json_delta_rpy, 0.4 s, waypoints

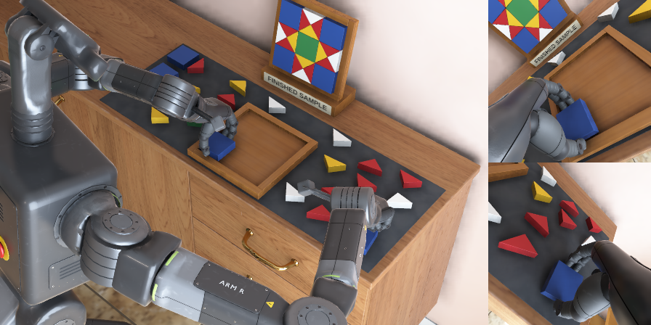R 553 -298 22, 0 0 -100, 94 35 0, 55, tips 15 14 125, 24 83 126, 6 83 125, -10 40 64, -21 39 58. L 484 79 33, 0 0 -100, -98 -18 0, 54, tips 15 -12 124, 23 -81 125, 6 -81 126, -10 -42 58, -21 -41 52. Camera -265 -959 1292, 43 54 -72, 78 -63 0

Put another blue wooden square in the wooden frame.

{"right": {"position": {"x": 0.2, "y": -0.3, "z": 6.4}, "rotation": {"roll": -0.1, "pitch": -0.6, "yaw": 0.6}, "grip": 0.41, "thumb": {"thumb_x": 0.0, "thumb_y": 7.0, "thumb_z": -1.0}, "index": {"index_x": -0.2, "index_y": -2.7, "index_z": -0.1}, "middle": {"middle_x": 0.0, "middle_y": -5.0, "middle_z": -1.0}, "ring": {"ring_x": 0.1, "ring_y": -0.1, "ring_z": -4.7}, "little": {"little_x": 0.1, "little_y": 0.0, "little_z": -2.8}}, "left": {"position": {"x": -3.8, "y": 1.9, "z": -1.5}, "rotation": {"roll": -0.1, "pitch": -0.1, "yaw": -0.5}, "grip": 0.41, "thumb": {"thumb_x": 0.0, "thumb_y": -2.0, "thumb_z": 0.0}, "index": {"index_x": 0.0, "index_y": 1.0, "index_z": 0.0}, "middle": {"middle_x": 0.0, "middle_y": 1.0, "middle_z": 0.0}, "ring": {"ring_x": -0.2, "ring_y": 0.5, "ring_z": 0.4}, "little": {"little_x": 0.3, "little_y": 0.0, "little_z": 0.0}}}
